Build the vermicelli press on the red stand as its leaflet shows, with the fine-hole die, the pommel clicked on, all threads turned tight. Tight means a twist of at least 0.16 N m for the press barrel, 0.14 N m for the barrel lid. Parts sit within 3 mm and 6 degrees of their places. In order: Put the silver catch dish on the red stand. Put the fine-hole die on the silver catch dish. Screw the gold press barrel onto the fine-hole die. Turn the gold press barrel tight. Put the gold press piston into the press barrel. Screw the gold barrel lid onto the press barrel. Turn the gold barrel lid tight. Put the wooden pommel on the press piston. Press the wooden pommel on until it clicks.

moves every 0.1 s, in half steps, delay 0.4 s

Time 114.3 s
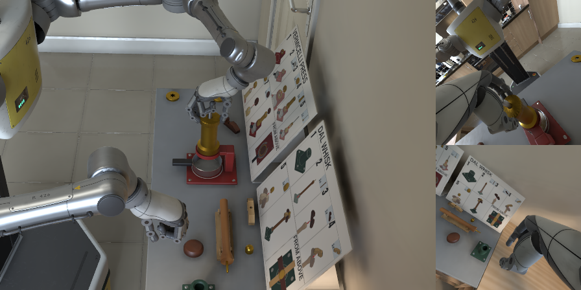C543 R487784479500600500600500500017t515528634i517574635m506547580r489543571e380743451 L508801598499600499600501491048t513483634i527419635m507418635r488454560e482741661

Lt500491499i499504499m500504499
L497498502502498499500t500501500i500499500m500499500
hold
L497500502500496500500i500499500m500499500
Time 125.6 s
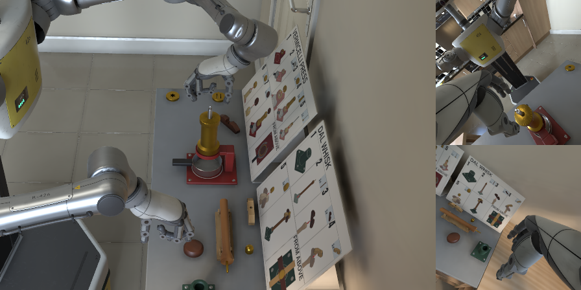C543 R487784479500600500600500500084t510497635i522607636m505587633r489543571e380744451 L508783598500600500599500489068t512491634i525407635m506407635r489456571e481732659

R501508512499506498500t501506501i500496501m501493500 L499500511500492500500
R505526526499516498500t501509500i500493500m500489500 L500498523500480500500
R510548545500528500500t502510500i500491500m500488500 L504498540500466500500
R517566560501540502500t502510500i500490500m500489500 L506498553500452500500e493494569
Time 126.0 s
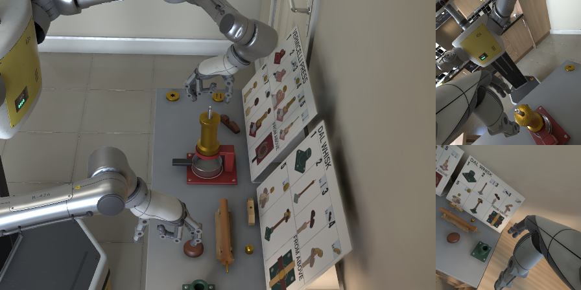C543 R487784479500600500600500500104t509490633i525612635m506611635r489543571e380744451 L508783598500600500599500489068t512491634i525407635m506407635r489456571e481732659

R521578572500546500500t502510500i500490500m500495500 L507500561500442500500e487490584
R524584576497548500500t501506500i500489500m500495500 L508498565499436498500e483492595
R522582574497548500500t501505500i500496500 L506498566497436500500e477492597
R521584575499548498500i500496500m500497500 L506498566498436501500
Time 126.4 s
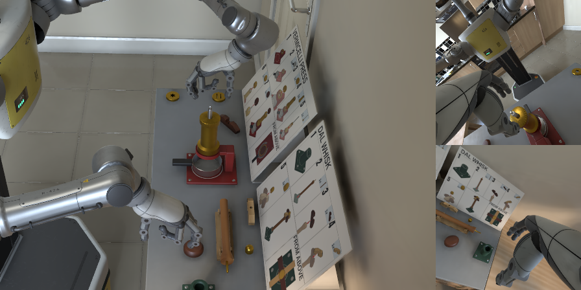C543 R490796489500600501597501476078t511504634i525600636m507595635r489543571e387747451 L509783606500600501598500518068t512491634i525407635m506407635r489456571e480731670

R521584575499548498500t500505500i500499500 L505496565498436501500
R521586575498550501500t500510500i500495500m500496500r500500498 L506498566498436501500
R521582575498548501500t500501500i501500500m500499500r499500500 L506498566499436498500e456486583
R522578574498546501500t500498500r500500501 L508498565499436498500e449482578
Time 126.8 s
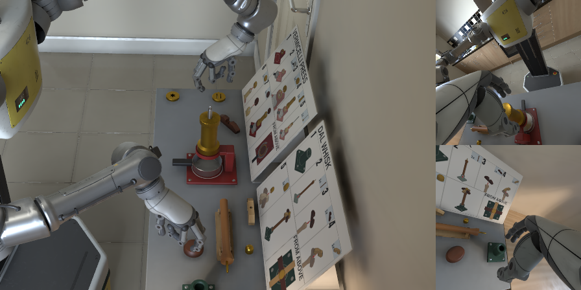C543 R494811502500600501585500448067t512509634i525593636m507592635r489543571e406759457 L511783618500600501583499556068t512491634i525407635m506407635r489456571e474729691

R518564562498538501500t499495500i500501500m500502500r500500501e578544571 L505496565499436498500e447484575
R510546545497528500500m500501500e559514556 L505498565498436501500e445488569
R504524525497516500500e537498534 L507496563500436500500
R500510510 L505496562499436498500
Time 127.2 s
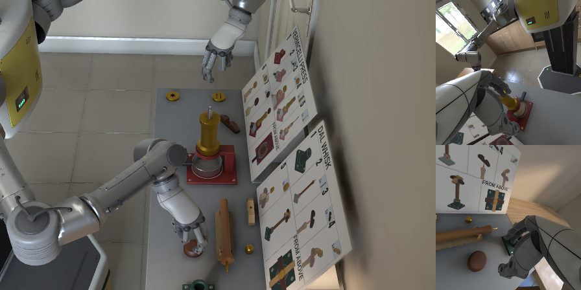C543 R499829517500600501562501422061t512513634i526591636m507590635r489543571e426773470 L513783632500600501548499588068t512491634i525407635m506407635r489456571e464726710

R498502501500502500500 L504496558499440498500
L504498558499442498500
R499498498 L504500548500452500500
L503500533500466500500
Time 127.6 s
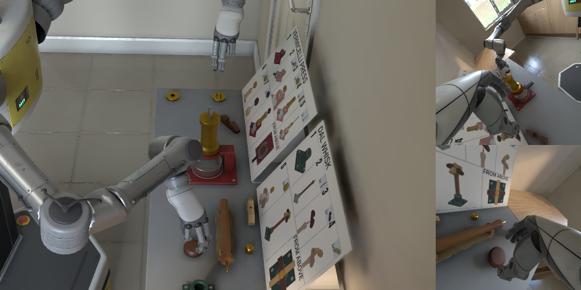C543 R501836524500600500551500414064t512511634i526591636m507591635r489543571e434774478 L515783645500600500503500600068t512491634i525407635m506407635r489456571e451722724

L501498517502480499500
hold
hold
hold
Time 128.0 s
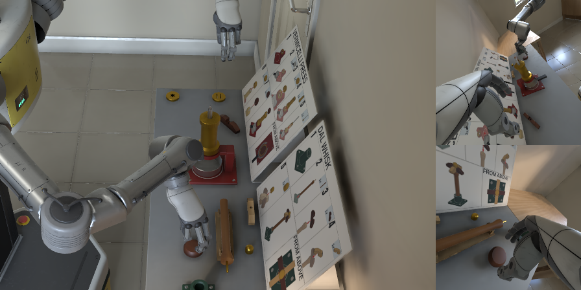C543 R501836524500600500551500414064t512511634i526591636m507591635r489543571e434775478 L516783655499600499468500595068t512491634i525407635m506407635r489456571e442721732

hold
hold
hold
R498498497 L498498497
L498498494
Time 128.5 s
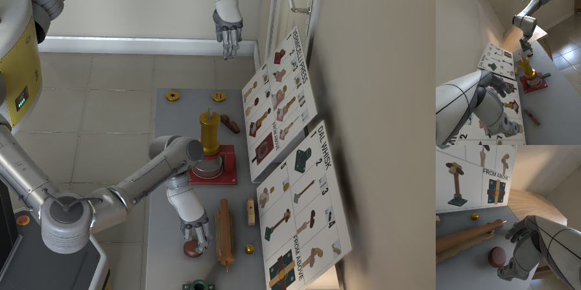C543 R501836524500600500551500414064t512511634i526591636m507591635r489543571e434775478 L516783656500600500465500594068t512491634i525407635m506407635r489456571e440721733

hold
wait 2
R499520498
R499538498
R497542500
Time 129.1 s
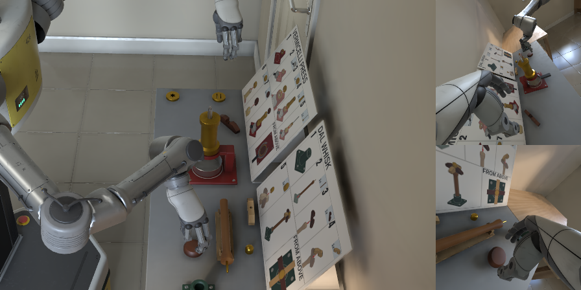C543 R501836523500600500551500414064t512511634i526591636m507591635r489543571e434774478 L517783655500600500465500594068t512491634i525407635m506407635r489456571e441721733

R498536501
R497530500
R497522500
R497512500
